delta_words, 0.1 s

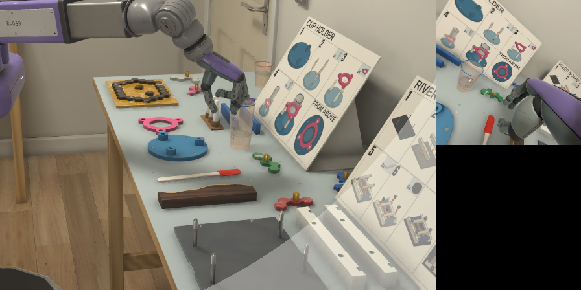R 35 510 1497, 0 100 0, 99 0 13, 27, tips 15 27 122, 24 68 123, 6 69 123, -9 31 79, -18 32 71. Base. Camera 659, 2 37 93, 100 -4 0

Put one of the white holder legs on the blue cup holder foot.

R away 1 close 1t500500500m500500500r500500499l501500500 B461544478
